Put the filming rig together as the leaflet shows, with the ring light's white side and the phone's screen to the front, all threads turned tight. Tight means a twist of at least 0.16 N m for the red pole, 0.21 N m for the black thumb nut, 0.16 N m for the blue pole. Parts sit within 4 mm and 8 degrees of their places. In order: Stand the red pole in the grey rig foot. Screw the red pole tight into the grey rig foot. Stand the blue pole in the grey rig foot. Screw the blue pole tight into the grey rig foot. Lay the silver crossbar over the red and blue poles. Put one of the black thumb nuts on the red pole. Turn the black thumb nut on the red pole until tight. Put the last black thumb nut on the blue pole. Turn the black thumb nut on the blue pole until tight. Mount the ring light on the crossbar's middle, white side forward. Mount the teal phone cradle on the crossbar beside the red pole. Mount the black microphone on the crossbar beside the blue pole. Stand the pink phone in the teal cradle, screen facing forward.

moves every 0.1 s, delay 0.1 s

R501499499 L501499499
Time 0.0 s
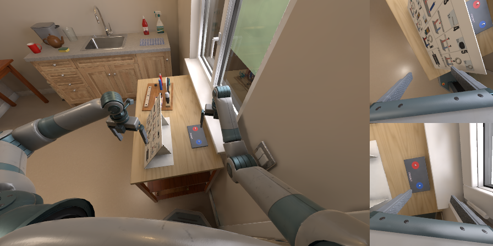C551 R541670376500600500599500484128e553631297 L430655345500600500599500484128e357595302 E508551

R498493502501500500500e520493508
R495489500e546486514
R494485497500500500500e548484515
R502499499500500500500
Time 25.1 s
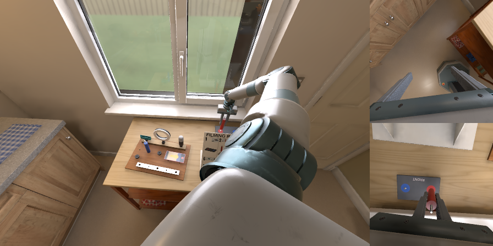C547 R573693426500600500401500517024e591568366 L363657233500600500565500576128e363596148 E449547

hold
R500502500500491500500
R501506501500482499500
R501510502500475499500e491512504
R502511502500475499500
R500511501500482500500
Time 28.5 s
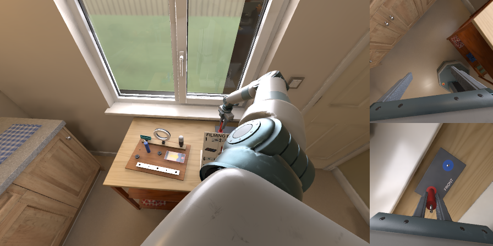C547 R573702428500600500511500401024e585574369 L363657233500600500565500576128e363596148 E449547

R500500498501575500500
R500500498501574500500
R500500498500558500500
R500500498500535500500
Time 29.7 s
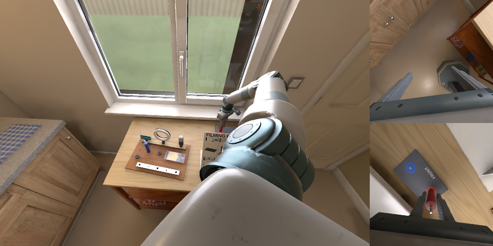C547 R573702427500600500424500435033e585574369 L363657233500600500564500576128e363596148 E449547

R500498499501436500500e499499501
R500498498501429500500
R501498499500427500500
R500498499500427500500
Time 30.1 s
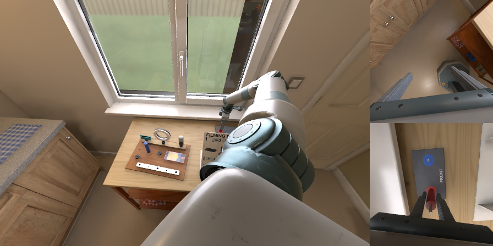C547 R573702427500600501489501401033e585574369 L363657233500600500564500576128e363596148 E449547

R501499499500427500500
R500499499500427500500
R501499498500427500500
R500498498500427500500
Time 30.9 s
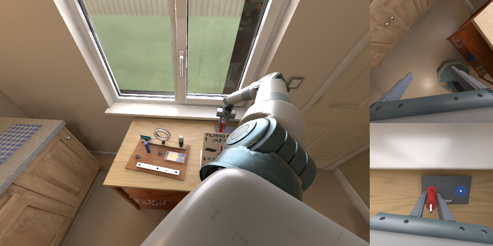C547 R573702427499600500600501497033e586575368 L363657233500600500565500576128e363596148 E449547

R500499499500426500500
R501499499500426500500
R500499499501427500500
R501499498501427500500
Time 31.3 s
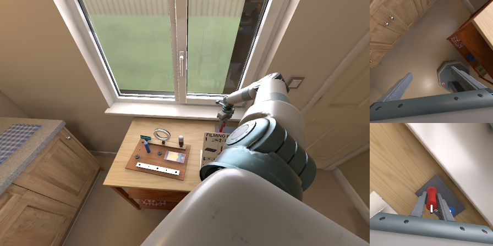C547 R573702427500600499569501572033e586576367 L363657233500600500565500576128e363596148 E449547

R500498498500427500500
R500498499500427500500
R500498499500427500500e498501501
R500499499500427500500
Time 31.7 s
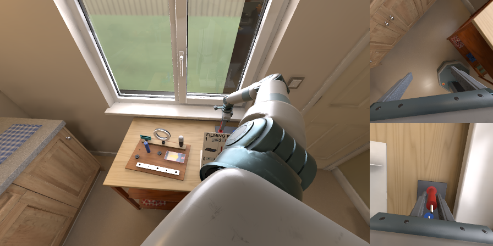C547 R573702427500600499493501600033e586576367 L363657233500600500565500576128e363596148 E449547

R500499499500429500500
R500499499500446500500
R501499498500471500467
R500498499501508500500
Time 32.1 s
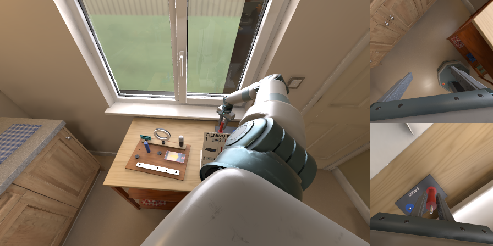C547 R573702427500600499434501575024e586576367 L363657233500600500565500576128e363596148 E449547

R500498499501540500500
R501498499500562500500
R501498498500572500500
R501498498500575500500e497498503
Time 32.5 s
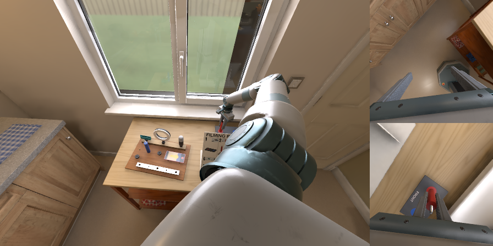C547 R573702427500600500482500598024e586576367 L363657233500600500565500576128e363596148 E449547

R501498498500575500500
R500498498500575500500
R500498498500575500500
R500498498500575500500
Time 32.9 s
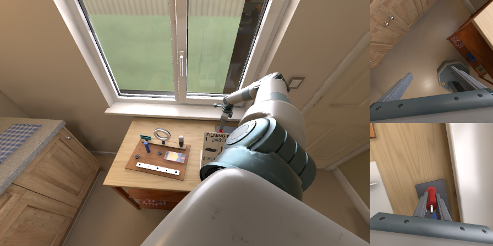C547 R573702427500600500562500578024e586575367 L363657233500600500565500576128e363596148 E449547

R500498498500575500500
R500498498500574500500
R500498498500574500500
R500498498500575500500
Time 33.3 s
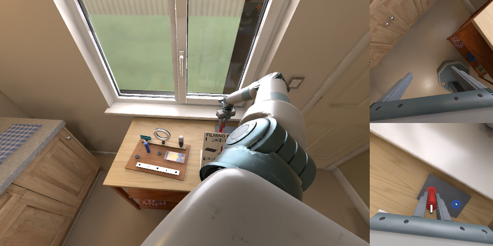C547 R573702427500600500600500505024e586575367 L363657233500600500565500576128e363596148 E449547

R500498498500575500500e496499503
R500498498500575500500
R500498498500575500500
R500498498500575500500
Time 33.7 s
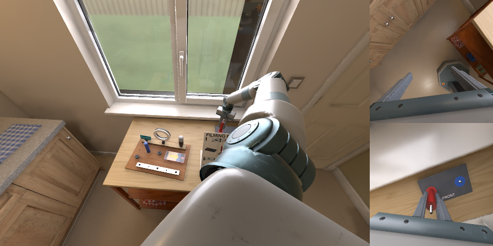C547 R573702427500600500570500428024e585574368 L363657233500600500564500576128e363596148 E449547

R500498498500575500500
R500498498500575500500
R500498498500574500500
R500498498500574500500
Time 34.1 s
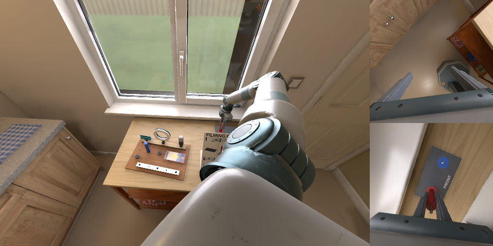C547 R573702427500600500492500400024e585574368 L363657233500600500564500576128e363596148 E449547

R500498498500575500500
R500498498500574500500e496500503
R500498498500556500500
R500498498500533500500
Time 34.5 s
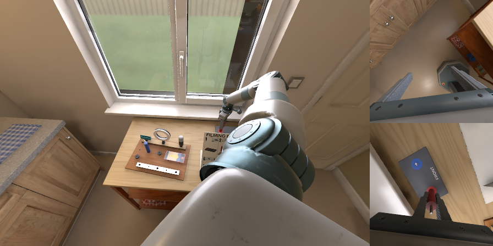C547 R573702427500600500422500437024e585574369 L363657233500600500564500576128e363596148 E449547

hold
hold
hold
hold
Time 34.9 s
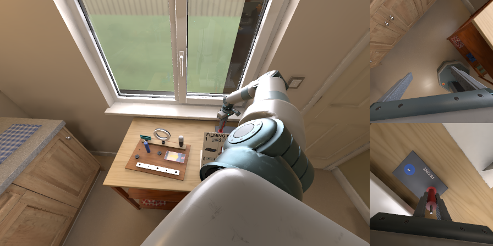C547 R573702427500600500416500446024e585574369 L363657233500600500565500576128e363596148 E449547

R500498499500498500510
R500498499500494500509
R500498499500474500500
R500499499500453500500
R500499499500436500500
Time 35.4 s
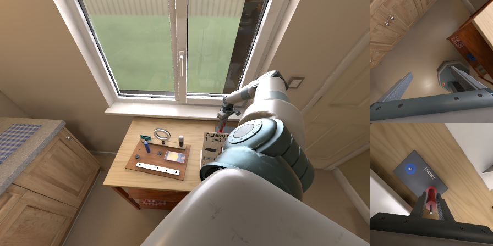C547 R573702427500600500424500435033e585574369 L363657233500600500564500576128e363596148 E449547

R500499499500429500500
R501499498500426500500
R500498498500426500500
R500498498500426500500e499500501
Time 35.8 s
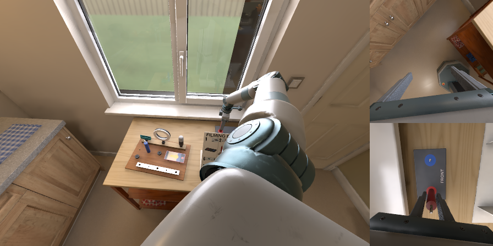C547 R573703427500600500494500400033e585575368 L363657233500600500564500576128e363596148 E449547

R500498499500426500500
R500498499500426501500
R500499499500426501500
R501499499500426500500
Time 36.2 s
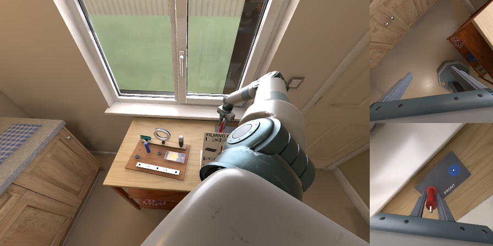C547 R573702427500600500570500429033e586574368 L363657233500600500565500576128e363596148 E449547

R500499499500426500500
R500498499500425500500
R500498499500425500500
R500499498501426500500
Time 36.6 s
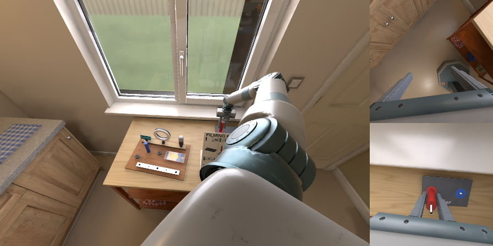C547 R573702427500600500600500505033e586575368 L363656233500600500565500576128e363596148 E449547

R500499498501426500500e498500502
R500499498500426500500
R500498499500426500500
R500498499500426500500
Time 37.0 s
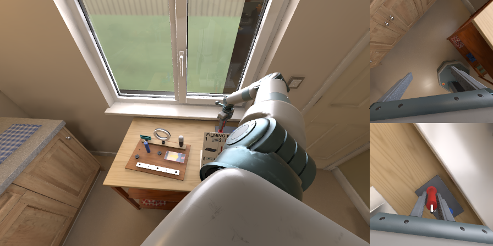C547 R573702427500600500562500578033e586575368 L363657233500600500564500576128e363596148 E449547

R500499499500426500500
R501499499500426500500
R501499499500426500500
R501498499500428500500
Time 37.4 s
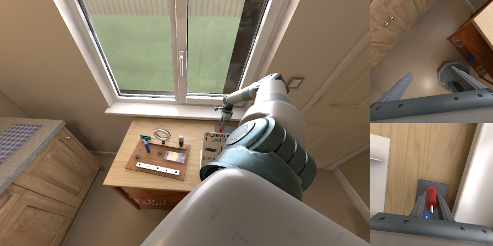C547 R573703427500600499483501599033e586576367 L363657233500600500564500576128e363596148 E449547

R500498498500446500500
R499498499501470501467
R500499499501508500500
R501499499500540500500
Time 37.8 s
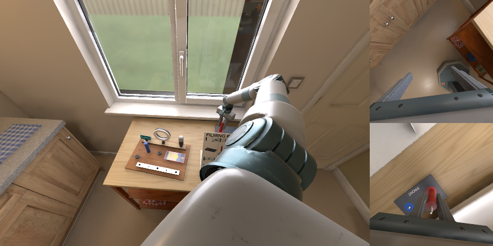C547 R573702427500600499433501574024e587576367 L363657233500600500565500576128e363596148 E449547

R501499499500563500500
R501499499500572500500e497498502
R501499499500574500500
R501499498500575500500
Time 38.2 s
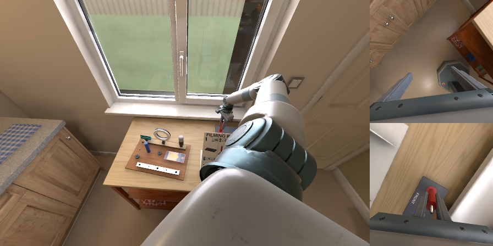C547 R573702428500600500493500600024e586576368 L363657233500600500565500576128e363596148 E449547

R501499498500575500500
R501499498500575500500
R501499498500575500500
R500499498500574500500
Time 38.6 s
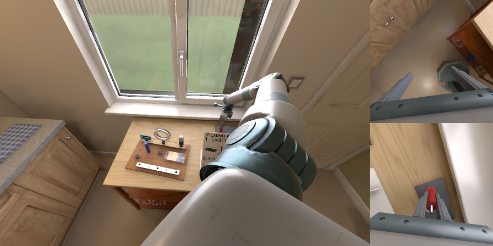C547 R573702427500600500570500571024e586575367 L363656233500600500565500576128e363596148 E449547

R500499498500575500500
R500499498500575500500e496500503
R500499498500575500500
R500499498500574500500
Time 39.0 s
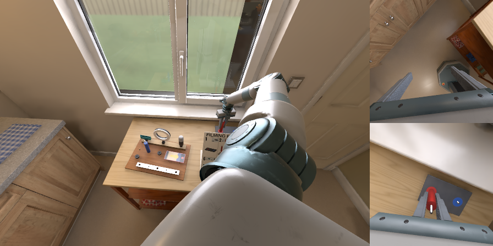C547 R573702428500600500600500494024e586575368 L363656233500600500564500576128e363596148 E449547

R500499498500574500500
R500499498500575500500
R500499498500575500500
R500499498500575500500
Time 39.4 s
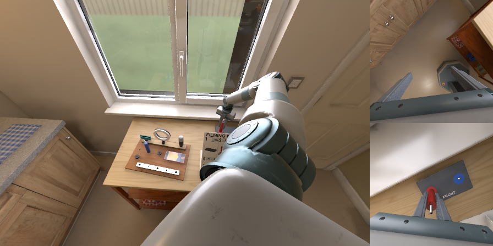C547 R573703428500600500562500421024e585575368 L363657233500600500564500576128e363596148 E449547

R500499498500575500500e495498503
R500499498500575500500
R500499498500575500500
R500499498500575500500
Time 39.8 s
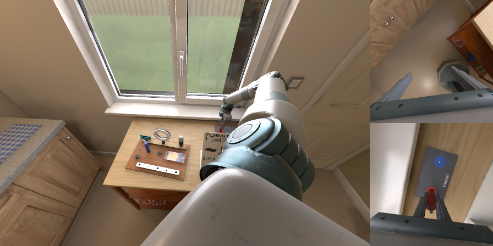C547 R573703428501600500482500402024e584574369 L363657233500600500564500576128e363596148 E449547

R500499498500573500500
R500499498500556500500
hold
R500499499500513500500
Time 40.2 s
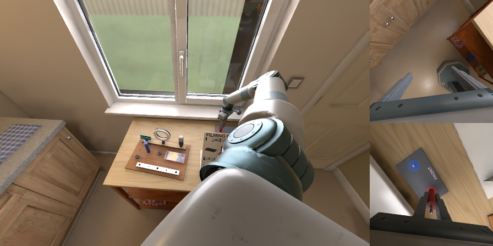C547 R573703427500600500419500441024e584574369 L363657233500600500564500576128e363596148 E449547

hold
hold
hold
hold
R500499499500499500510
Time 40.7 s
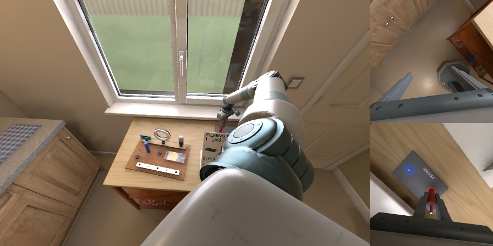C547 R573703427500600500416500446024e584574369 L363657233500600500564500576128e363596148 E449547

R500499499500494500500
R500499499500474500500
R500498499500452500500
R500498498500435500500
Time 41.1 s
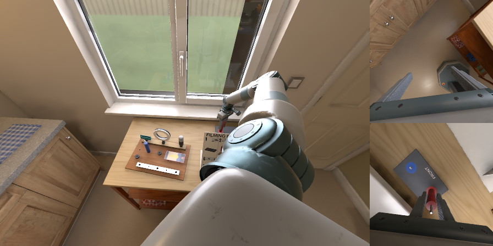C547 R573703427500600500430500428034e584574369 L363657233500600500565500576128e363596148 E449547

R500498499501428500500
R501499498500426500500
R500498499500426500500
R500499499500426500500e498501501
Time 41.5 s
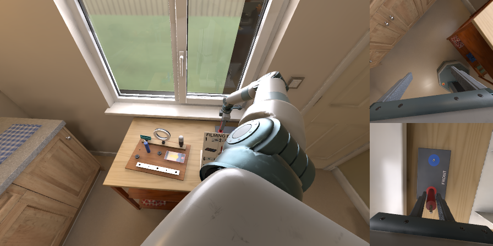C547 R573703427501600500505500400034e585575368 L363657233500600500565500576128e363596148 E449547

R500498499500426500500
R500498499500425501500
R500498499500425500500
R500499498500425500500
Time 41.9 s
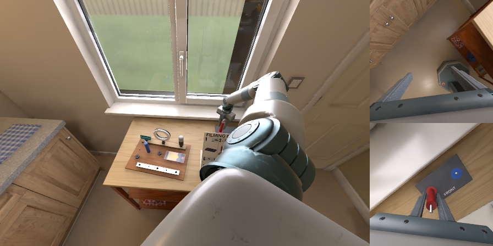C547 R573703427500600500578500438034e585575368 L363657233500600500564500576128e363596148 E449547

R500499498500426500500
R500499498500426500500
R500498499500426500500
R500499499500425500500
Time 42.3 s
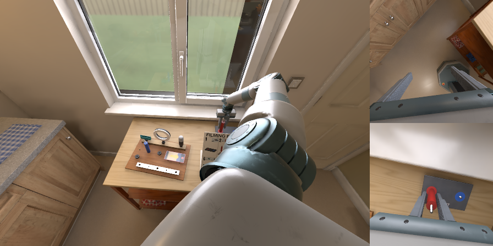C547 R573703427500600500599500517034e586576368 L363657233500600500565500576128e363596148 E449547

R500499499500425500500e498501500
R500499499500426500500
R500498499500426500500
R501498499500426500500
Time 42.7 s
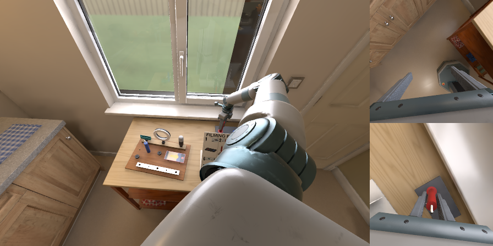C547 R573703427500600499553501585034e586576368 L363657233500600500565500576128e363596148 E449547

R501499498500425500500
R501499498500429500500
R500499499501448501500
R500499499501474501486
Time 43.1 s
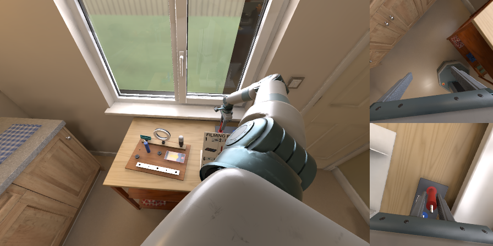C547 R573703427500600499476501597034e586577367 L363657233500600500565500576128e363596148 E449547

R500498499501512500500
R500498498500543500500
R500498498500564500492e496498504
R500498498500572500500
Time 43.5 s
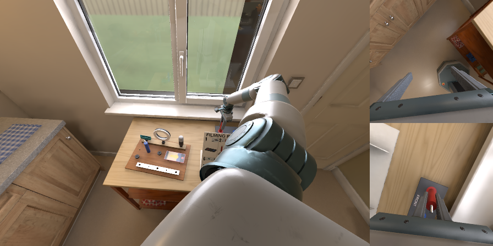C547 R573703427500600500506500600024e586576367 L363657233500600500565500576128e363596148 E449547

R500498498500575500500
R500498498500575500500
R500498498500575500500
R500498498500575500500
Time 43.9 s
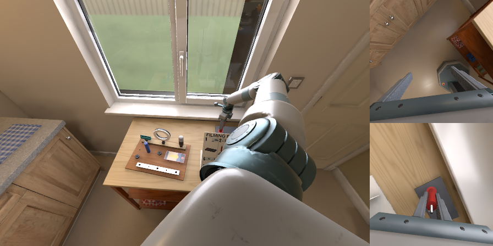C547 R573703427500600500579500562024e586575367 L363657233500600500564500576128e363596148 E449547

R500498498500575500500
R500498498500576500500
R500498498500575500500
R500498498500575500500
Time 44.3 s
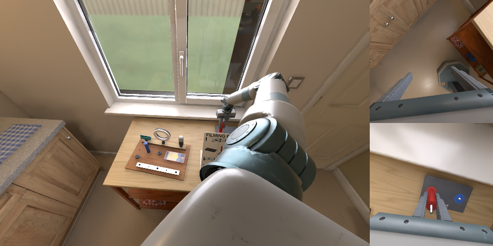C547 R573703427500600501598500481024e586575368 L363657233500600500565500576128e363596148 E449547

R500498498500575500500e496499503
R500498498500576501500
R500498498500576501500
R500498498500575500500
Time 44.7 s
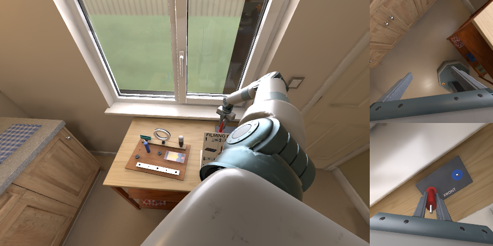C547 R573703427500600500550500413024e585575368 L363657233500600500565500576128e363596148 E449547

R500498498500575500500
R500498498500575500500
R500498498500576500500
R501499498500573500500
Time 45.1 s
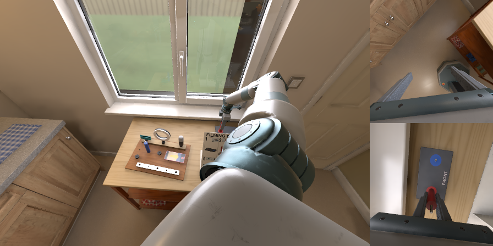C547 R573703427501600500469500405025e585575368 L363657233500600500565500576128e363596148 E449547

R501499498500554500500
hold
R500499498501511500505
R500499498500504500492
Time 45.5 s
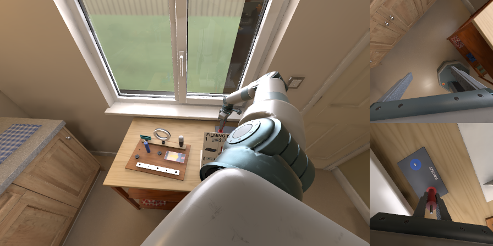C547 R573703427500600500431500428024e585575368 L363657233500600500564500576128e363596148 E449547

hold
hold
R500499499500502500504
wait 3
R500499499501501500513
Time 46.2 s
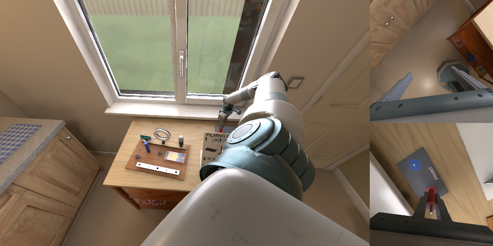C547 R573703427500600500430500429024e585575369 L363657233500600500565500576128e363596148 E449547

hold
hold
hold
R500492498
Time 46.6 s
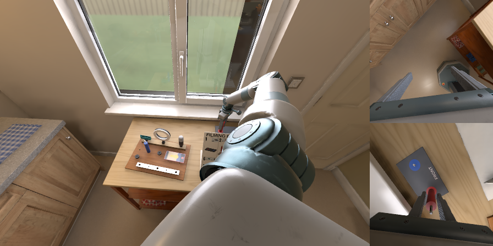C547 R573703427501600500429501429037e585575368 L363657233500600500565500576128e363596148 E449547

R500480498
R500462499
R501442499
R497428497499498500500
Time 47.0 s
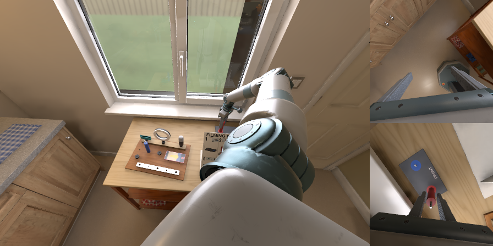C547 R573694427501600501429501429037e589567367 L363657233500600500564500576128e363596148 E449547

R489419495499495500500
R474423490499488500503
R457433484500479500500
R440450478500470500500
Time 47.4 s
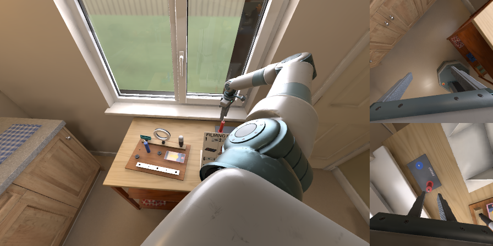C547 R566669425501600500437501422040e597553363 L363657233500600500564500576128e363596148 E449547

R428466474500464500500
R422480472499461500500
R419487471499460501500
R418490470499460501500
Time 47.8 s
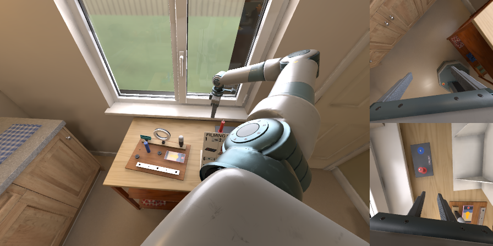C547 R542660418501600501475501403040e596554364 L363657233500600500564500576128e363596148 E449547

R418492470500460501500e470524520
R418494470500459500500e463524522
R418497470500459500500e456528523
R417500470500459500500e449528524
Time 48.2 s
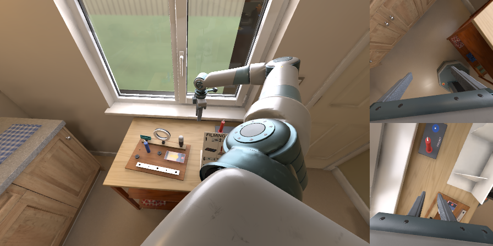C547 R515658409500600501521501402040e585562371 L363657233500600500565500576128e363596148 E449547

R418503470500460500500
R418506470500460500500
R419509470500460500500
R419512471500460501500
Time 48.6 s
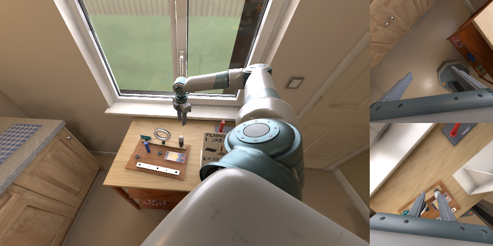C547 R487660400500600501563500422040e567571378 L363657233500600500565500576128e363596148 E449547

R420514471500460501500
R420516471500460501500
R420517471500460500500e422524504
R420518471500461500500e420521500
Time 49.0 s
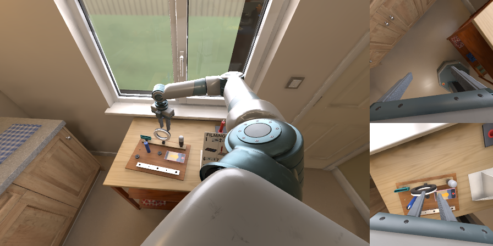C547 R461666391500600500591500458040e544581381 L363657233500600500565500576128e363596148 E449547

R420518471500461500500e419519495
R431521475500466501500e429519491
R448526481501474501500e445518489
R470526488501484501500
